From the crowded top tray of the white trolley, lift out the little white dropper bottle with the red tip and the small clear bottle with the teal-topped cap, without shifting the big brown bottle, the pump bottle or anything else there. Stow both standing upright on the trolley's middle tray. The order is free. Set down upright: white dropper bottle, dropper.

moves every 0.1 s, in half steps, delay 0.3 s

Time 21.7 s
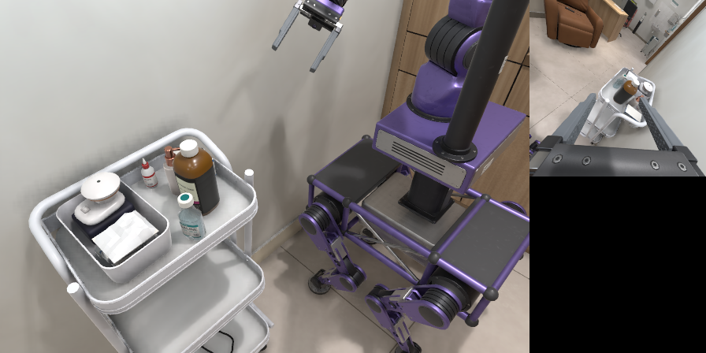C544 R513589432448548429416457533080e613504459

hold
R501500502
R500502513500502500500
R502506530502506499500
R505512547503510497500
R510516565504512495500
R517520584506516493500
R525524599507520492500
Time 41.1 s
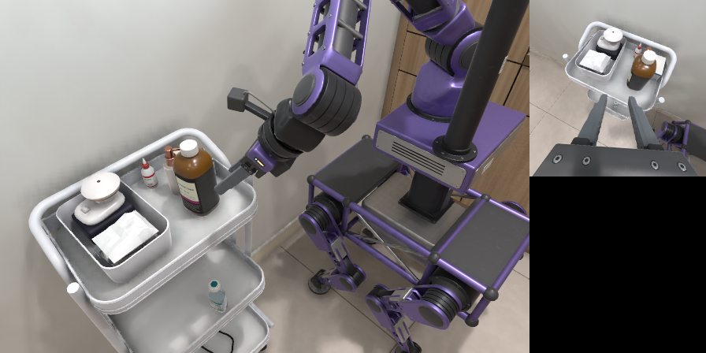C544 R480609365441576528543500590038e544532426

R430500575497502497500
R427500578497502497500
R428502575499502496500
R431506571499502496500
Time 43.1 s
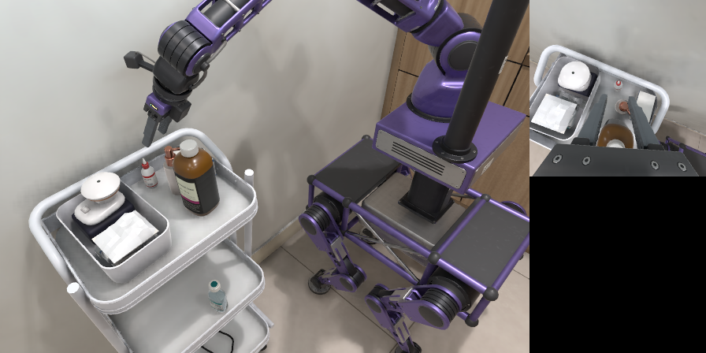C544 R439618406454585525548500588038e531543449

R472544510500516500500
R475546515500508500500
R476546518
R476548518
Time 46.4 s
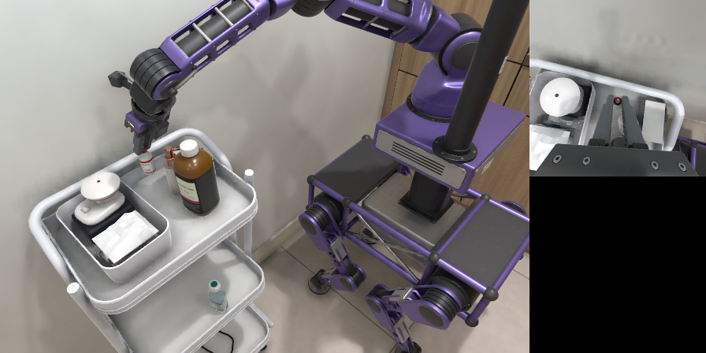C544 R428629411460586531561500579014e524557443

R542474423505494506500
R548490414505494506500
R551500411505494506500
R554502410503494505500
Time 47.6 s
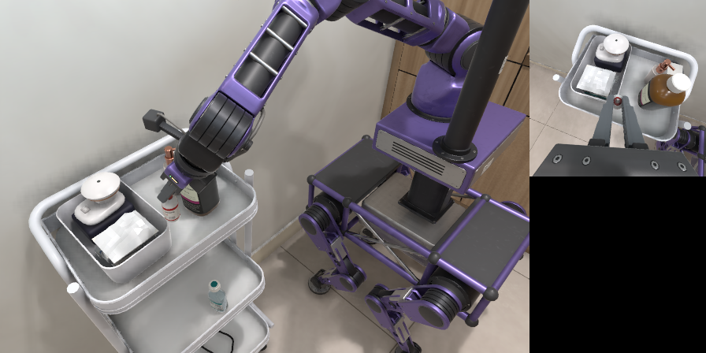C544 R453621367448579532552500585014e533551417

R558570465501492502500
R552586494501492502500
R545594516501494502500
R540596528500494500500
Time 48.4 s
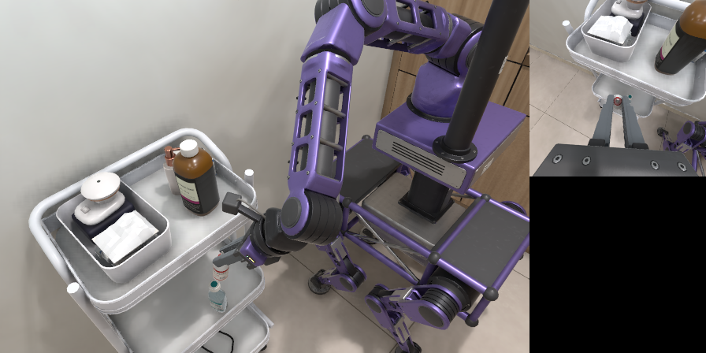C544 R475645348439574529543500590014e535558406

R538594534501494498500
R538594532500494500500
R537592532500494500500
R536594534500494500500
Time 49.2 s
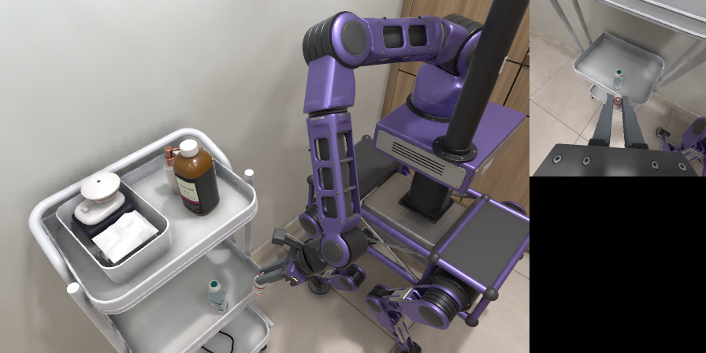C544 R492688364436573523535500594014e531572405

R488564549499496502500
R464542552
R447522551502498501500
R441508545501498502500
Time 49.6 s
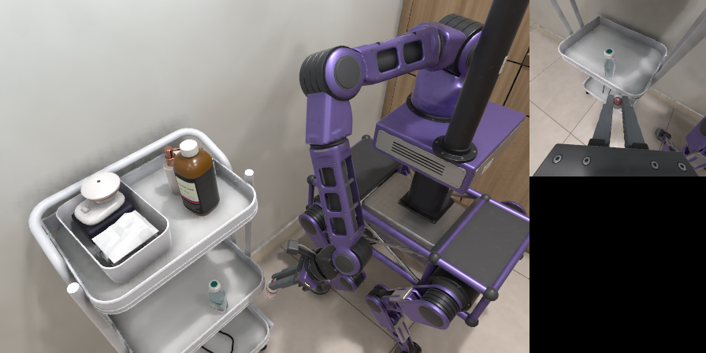C544 R498706372435572522531500595014e529585403

R442506539500500500500
R446512534499500498500
R459526525497500491500
R472536517494500484500
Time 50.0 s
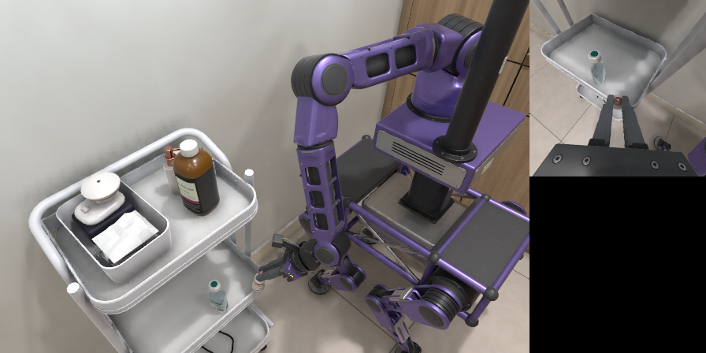C544 R487714384433571521530500596014e525589409

R481538509492500477500
R484534506491500474500
R489528503493498481500
R493522502495498488500
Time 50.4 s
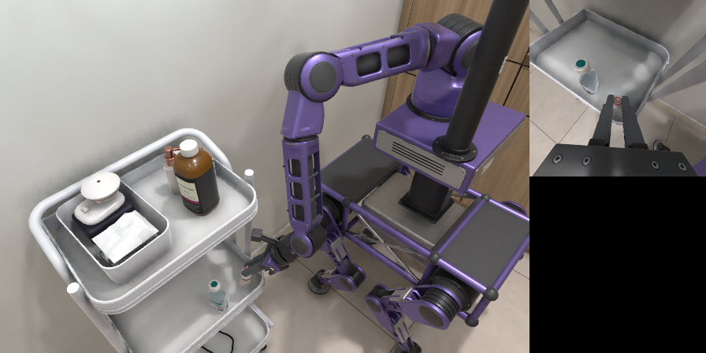C544 R479718389437575520530500595014e522591416

R498516499
R498512499
R500512500
hold
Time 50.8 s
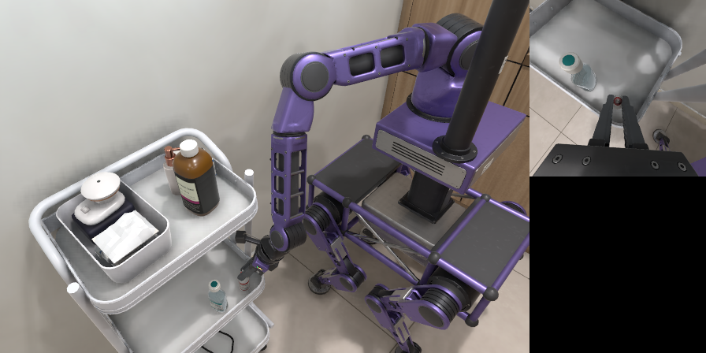C544 R476726390450585515529500596014e520594422

hold
R502510501499502498527
R502508501499502496500
R499500502
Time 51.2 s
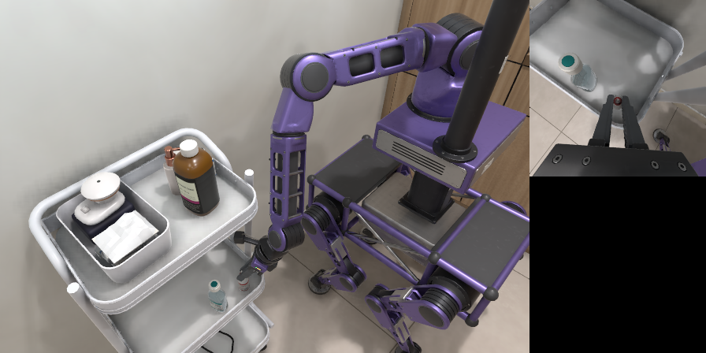C544 R476726390450585515530500596014e520594422

R502494501
R512494495499500502500
R528492491501500504503
R553488484502500507500
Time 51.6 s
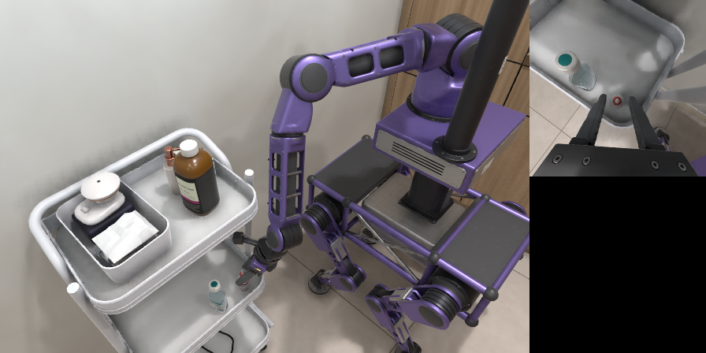C544 R476727390452586515530500595041e520595422

R574484476503500509504
R588482472505500510500
R590482472505500512500
R582484476503500509500e524492449
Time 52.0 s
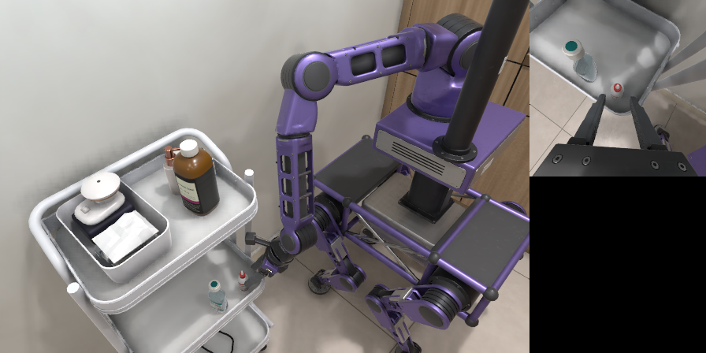C544 R484725388449584516530500595048e521593420

R564486481502500507500e521494456
R543490488503500505500e515500471
R528494491501500502503e510502482
Re504504493
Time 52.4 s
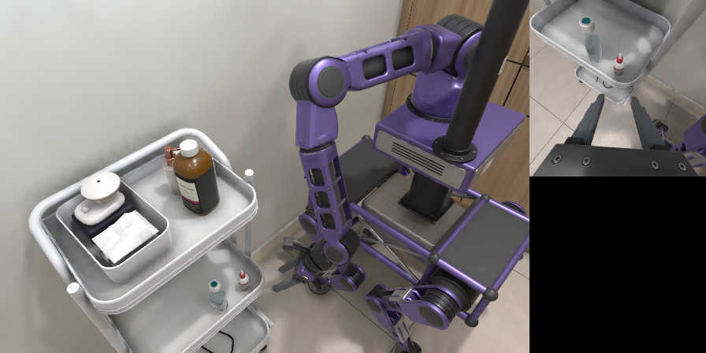C544 R502721382442580518530500595048e525591410

hold
hold
R500500500
hold
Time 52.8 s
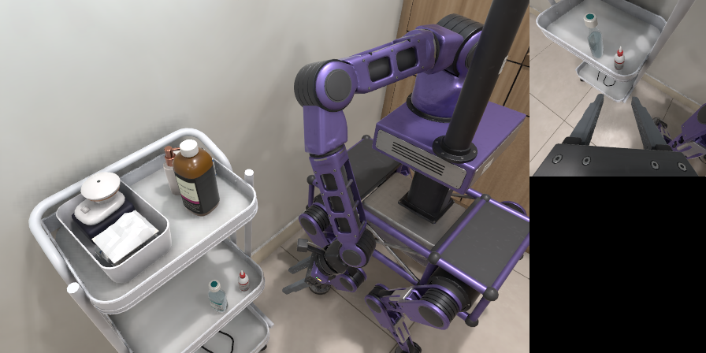C544 R507719381441578518530500595051e527591406

hold
hold
hold
hold
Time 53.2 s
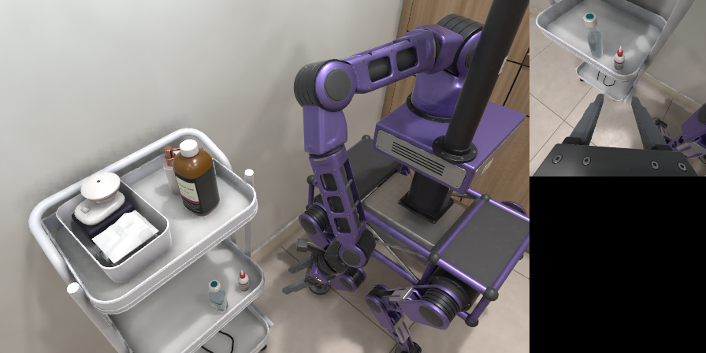C544 R507720381441579518530500595051e527591406

hold
hold
hold
hold
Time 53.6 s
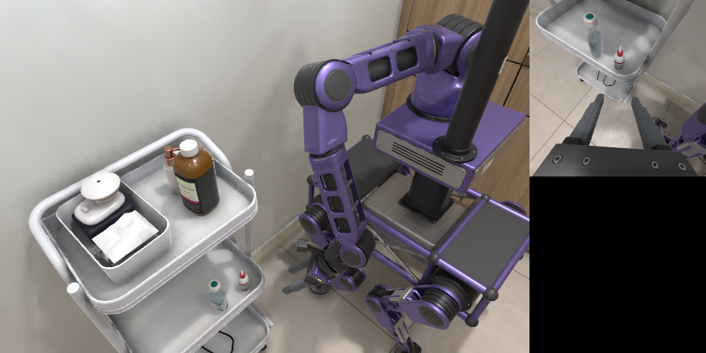C544 R507720381441579518530500595051e527591406

done
